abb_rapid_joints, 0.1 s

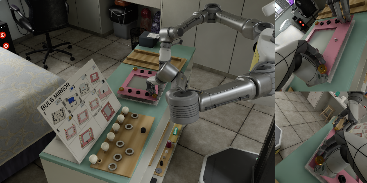R joints 77 57 -74 109 111 -54 -41, 581 -96 876, 2 -1 -100, -18 98 -2, 27, tips 15 29 134, 26 72 135, 7 73 135, -11 44 70. L joints 74 67 -85 131 47 -51 60, 571 135 877, -1 1 -100, -81 58 1, 27, tips 15 -29 134, 26 -73 136, 7 -72 135, -11 -44 69. Torso joints 635. Base. Camera 243 1255 1740, 29 -76 -59, -93 -36 -1
T_ROB_R: MoveAbsJ [76.8,56.6,-74.3,108.7,111.4,-54.4,-41.4], vmax, fine, tool0;
T_ROB_R: g_MoveTo 27.4;
T_ROB_R: Set_thumb [15.0,28.9,134.4];
T_ROB_R: Set_index [25.8,72.0,135.4];
T_ROB_R: Set_middle [7.0,73.0,135.2];
T_ROB_R: Set_ring [-10.7,43.7,69.7];
T_ROB_L: MoveAbsJ [73.5,66.9,-85.4,130.9,47.3,-51.2,60.4], vmax, fine, tool0;
T_ROB_L: g_MoveTo 27.4;
T_ROB_L: Set_thumb [15.0,-28.9,134.3];
T_ROB_L: Set_index [25.8,-72.5,135.6];
T_ROB_L: Set_middle [7.1,-72.4,134.9];
T_ROB_L: Set_ring [-10.6,-44.4,69.4];
Set_torso [635.2];
Set_base [0.0,0.0,0.0];

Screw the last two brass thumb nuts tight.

T_ROB_R: MoveAbsJ [76.5,49.1,-69.5,96.9,121.7,-73.9,-69.2], vmax, fine, tool0;
T_ROB_R: Set_thumb [15.2,28.9,134.5];
T_ROB_R: Set_index [25.8,72.1,135.4];
T_ROB_R: Set_middle [7.2,73.0,135.2];
T_ROB_R: Set_ring [-10.7,43.7,70.9];
T_ROB_L: MoveAbsJ [71.0,61.0,-82.8,133.8,38.4,-74.0,89.1], vmax, fine, tool0;
T_ROB_L: g_MoveTo 27.3;
T_ROB_L: Set_thumb [15.2,-28.6,134.3];
T_ROB_L: Set_index [25.3,-72.4,135.6];
T_ROB_L: Set_middle [6.7,-72.2,134.8];
T_ROB_L: Set_ring [-10.5,-43.4,71.1];
Set_torso [637.7];
Set_base [-0.1,0.0,0.0];
